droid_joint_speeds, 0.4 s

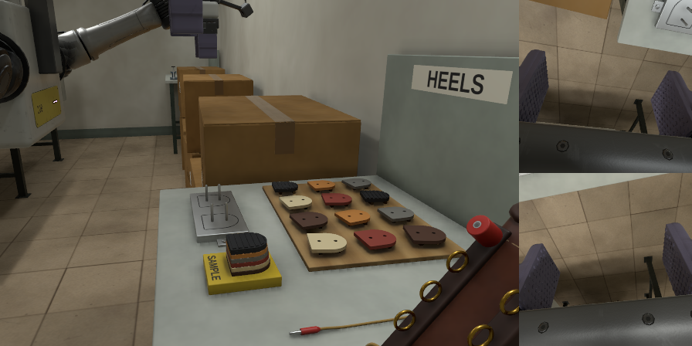R joints 156 69 -130 110 118 -105 37, 387 -409 1121, 0 0 -100, 0 -100 0, 94. L joints 113 11 -86 93 113 -97 84, 447 -41 1083, 0 0 -100, 0 -100 0, 94. Torso joints 200. Base. Camera 360 -998 1091, 21 93 -30, 98 -22 0

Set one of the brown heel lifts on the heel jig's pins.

[-0.19, 0.15, 0.16, 0.15, -0.11, 0.00, 0.13, 0.00, 0.00, 0.00, 0.00, 0.01, 0.00, 0.00, 0.00, 0.00, 0.002, 0.000, 0.000, 0.000]
